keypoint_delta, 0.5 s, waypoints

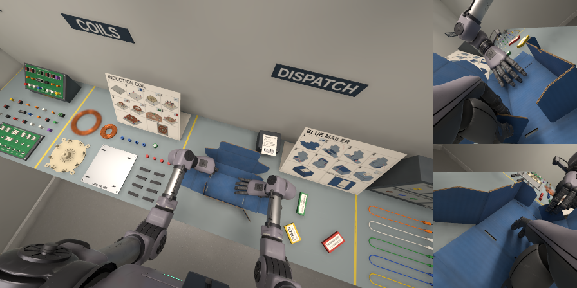R 187 928 75, -1 100 -3, -98 0 18, 96, tips 15 -38 106, 29 133 104, 5 131 109, -19 133 102, -45 124 82. L -29 870 184, 22 97 6, -96 20 22, 0, tips 14 -42 124, 21 -53 125, 5 -55 125, -12 -43 56, -28 -40 51. Base. Camera 1787, 0 93 36, 100 0 0

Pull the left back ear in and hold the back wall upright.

R511429447464514496469483509t500501500i500500500m500501498r500500500l500501499 L491509472512493534511493533t507470484i499515493m500515491r500500500l500500500 B500500500
